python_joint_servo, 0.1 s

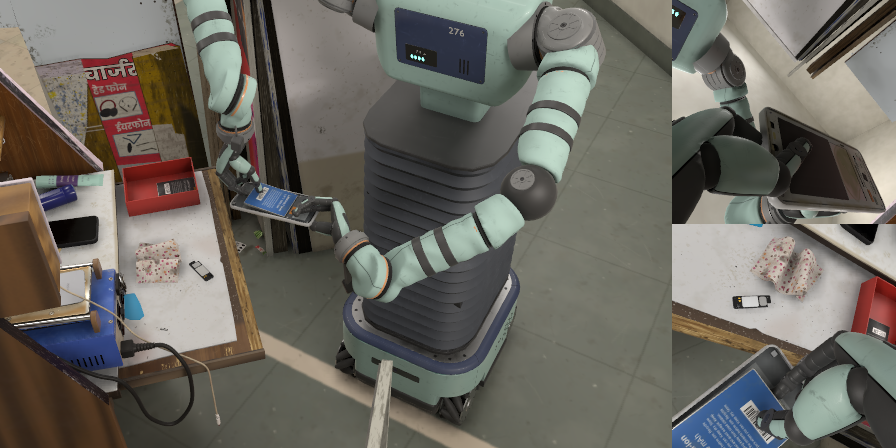R joints 124 62 -127 107 -86 65 -72, 490 -198 156, -19 54 -82, 23 -79 -57, 6, tips 13 27 105, 13 53 105, 5 36 62. L joints 74 25 -86 59 -6 85 -47, 489 -103 151, 25 -96 9, 91 20 -37, 0, tips 37 -50 93, 17 -32 101, 4 -25 95. Torso joints 191. Camera 1336 476 1034, -64 -38 -67, -50 87 -1
right.servo_j([2.170, 1.086, -2.225, 1.862, -1.509, 1.127, -1.264])
right.gripper.move(0.006)
right.move_thumb(0.013, 0.027, 0.105)
right.move_index(0.013, 0.053, 0.105)
right.move_middle(0.005, 0.036, 0.062)
left.servo_j([1.288, 0.438, -1.507, 1.038, -0.110, 1.480, -0.825])
left.gripper.move(0.000)
left.move_thumb(0.037, -0.050, 0.093)
left.move_index(0.017, -0.032, 0.101)
left.move_middle(0.004, -0.025, 0.095)
torso.move(0.191)

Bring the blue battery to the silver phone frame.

right.servo_j([2.165, 1.115, -2.200, 1.864, -1.545, 1.175, -1.265])
right.move_index(0.013, 0.053, 0.106)
right.move_middle(0.005, 0.037, 0.062)
left.servo_j([1.287, 0.437, -1.507, 1.037, -0.110, 1.482, -0.826])
left.move_thumb(0.023, -0.076, 0.071)
left.move_index(0.014, -0.008, 0.080)
